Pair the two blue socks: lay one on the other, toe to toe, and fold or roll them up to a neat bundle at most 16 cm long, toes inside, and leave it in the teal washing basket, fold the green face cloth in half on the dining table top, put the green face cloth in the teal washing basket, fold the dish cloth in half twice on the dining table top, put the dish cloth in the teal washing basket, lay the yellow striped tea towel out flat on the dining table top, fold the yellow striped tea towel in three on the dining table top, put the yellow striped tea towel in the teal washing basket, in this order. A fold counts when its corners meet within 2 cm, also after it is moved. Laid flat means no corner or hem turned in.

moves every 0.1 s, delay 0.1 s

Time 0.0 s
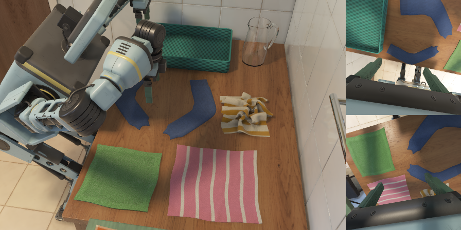C544 R481690478501600500516500599110e438662420 L469679561500600500484500401110e458661628

hold
R500497500e505505500 L500497500
R499490500e511510501 L499490500e499491500
R499482500500500499500e514508503 L498482500e497483500
R499476500e509497505 L499476500500500499500e496478499
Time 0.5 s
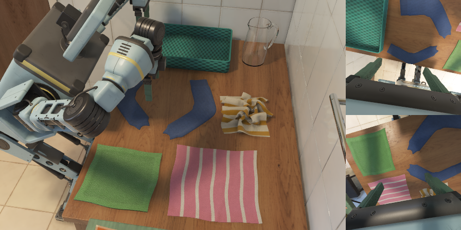C544 R481687478501600500515500599110e440664420 L469676561500600500484500401110e458659628

R499473500e503485506 L500473500e496476498
R500475500e499479505 L500475500e496477498
R501478500e497478504 L500479500e496479499
R501482500e497481503 L501482500e497481499
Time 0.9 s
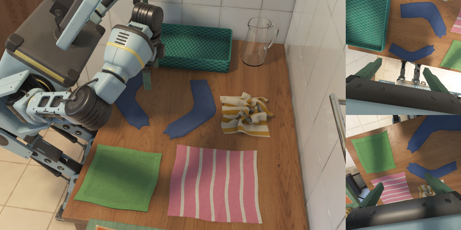C544 R481675478502600500516500599110e442659422 L468664561501600500484500401110e456649627

R501484500e498482502 L501483500e497482500
R501489500500500501500e498484500 L501488500500500501500e498484502
L501496500e499492502
R501501500
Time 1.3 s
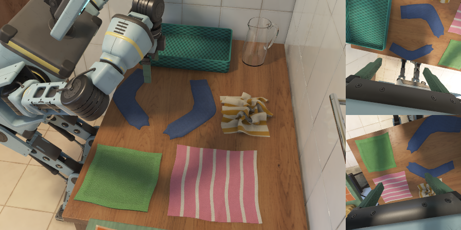C544 R481670478501600500516500599110e441651423 L469658561500600500484500401110e455641627

hold
hold
hold
R497509506500505500495e498498498 L500512503500511500495
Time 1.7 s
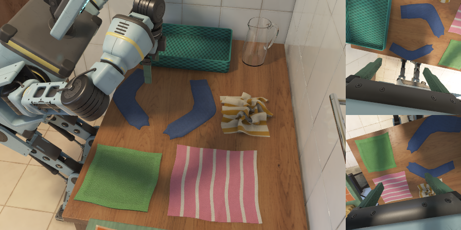C544 R481670478501600500516500599110e441651423 L469658561500600500484500401110e455640628

R495520513500511500487e497496498 L500526507500522500487
R494528518500515500500e499500499 L499535510500530500500
R492532520500518500492e503505501 L498540511500535500492
R491534521500518500500e506509502 L498542511500536500500
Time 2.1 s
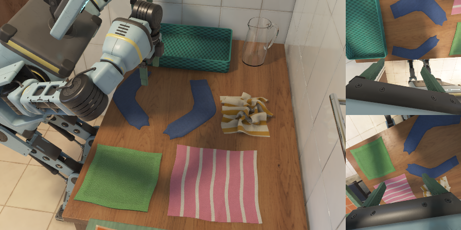C544 R480678483501600500530500596097e440650423 L469668564500600500456500410097e457647632

R492534521500518500492e507508504 L498542511500536500492
R492534521500519500500e507508505 L498542512500537500500
R491534521501519501492e508508507 L499542512500537500492e495526517
R491534521501518501500 L499542511500537500500e493524517
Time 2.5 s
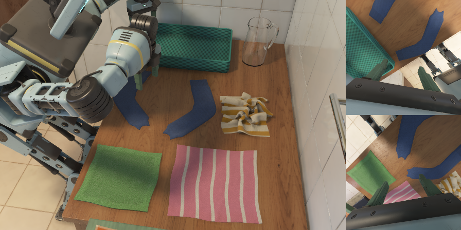C544 R476695493501600500558500581074e443654424 L468689570500600500411500454074e457661640

R492534520500518500492 L498542511500537500492e492525517
R492534520500518500500 L498542511500537500500
R492533521500518500495 L498541511500536500495
R493529518500516500500 L498536510500531500500
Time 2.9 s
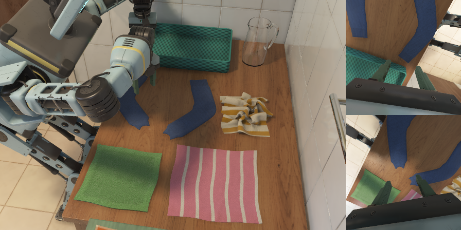C544 R472710502500600500578500562060e447658429 L467708574500600500400500508060e454672647

R494523514500513500500 L499529508500525500500
R496513508500507500500 L499516504500515499500
hold
L500500500
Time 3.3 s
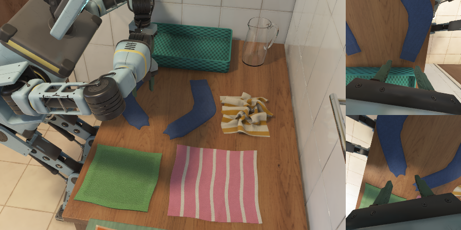C544 R470719508500600500587500549060e450661434 L466719577501600499408501538060e451680651

hold
R500500500
hold
R500507500 L499507500500501500500
R499519501 L499520500
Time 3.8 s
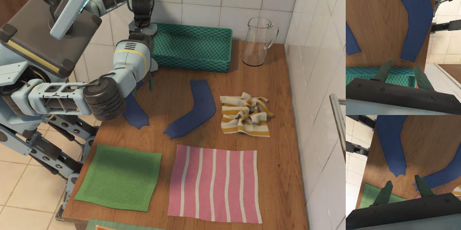C544 R470718508500600500587500549060e450661433 L466719577501600500408501538060e450680652

R498533502 L498534500501502501500e498511503
R497545503e506520503 L497546500501504500500e497515503
R496546503500499500500e506521503 L497547499500504500500e498510501
R497537503e505519503 L497539499e498516501
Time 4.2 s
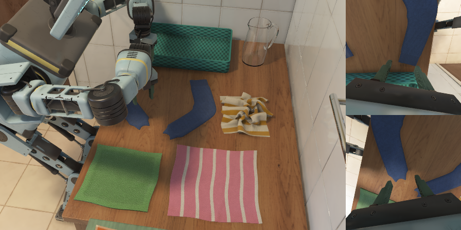C544 R469732508500600500587500549060e453667434 L465733577500600500409500542060e450685652

R498524501e503513502 L498524500500501499500e498513501
R499510500 L499511501e498507501
L500502500500501500500
hold
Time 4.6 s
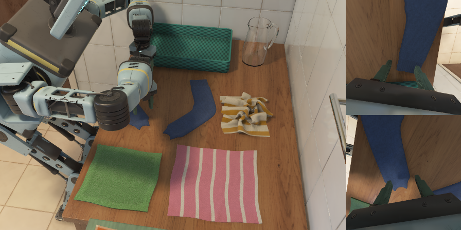C544 R468744509500600500587500550060e454673435 L464745577501600500410500544060e449689653

hold
hold
R500512501 L499512500
R499523501 L499523500
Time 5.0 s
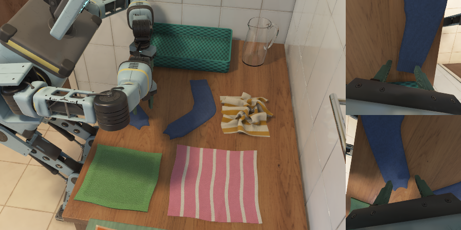C544 R468743509500600500587500550060e454673435 L464745577500600500410500544060e449690653

R500525500 L500525501
R500520500 L500520500
R500512500 L500512500
hold
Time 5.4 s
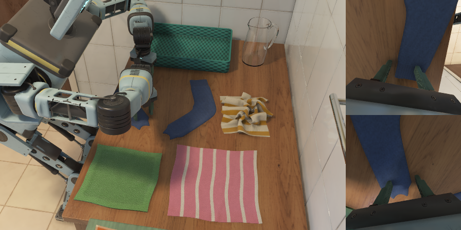C544 R468753509500600500587500550060e455679436 L464754577500600500410500545060e449694653

hold
R499503499501500500485 L499504501499499500485
R498503498501500500470 L498504501499499499470
R497503498 L497504501500500499500
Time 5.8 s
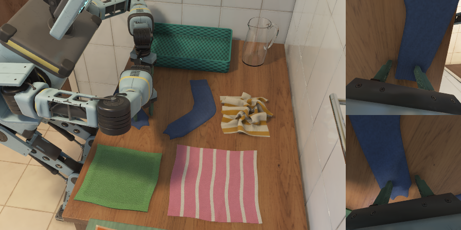C544 R468753509500600500587500550056e455680436 L464754577499600500410499544057e449694653

R498504498500500499490 L498505502500500499471
R498504498500500499490 L498505502
R497504498500500500490 L499505502499500499492
R497505497500500500490 L498505502500500499493
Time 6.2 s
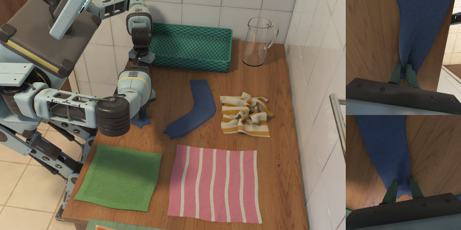C544 R467753509500600500587500550031e455679435 L462754578500600500410499544014e448694653

R498505498500500500490 L498505502
R498505498500500500490 L499505501500500500500
R501505499500500500494 L499506501500500501495
R501505499500500500494
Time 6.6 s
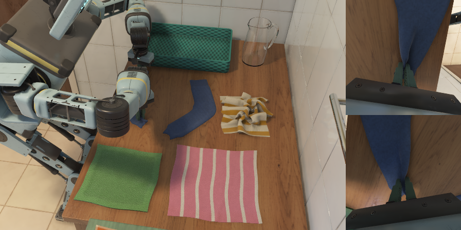C544 R465753508500600500586500550011e454679434 L462754578501600500410501544005e447694654

hold
hold
hold
R503497499500501500500 L502497501500498500500
R506487500500503500500e499488500 L505487501500497500500
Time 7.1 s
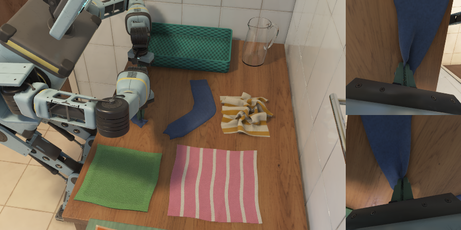C544 R466753508500600500586500550003e454679434 L462754578501600500410501544003e447694654

R509473500500505500500 L508473501500495500500
R511463500500507500500 L510462501500492500500
R513456501500508500500 L512455501500491500500e504480498
R514454501500508500500 L514452501500491500500e505478497
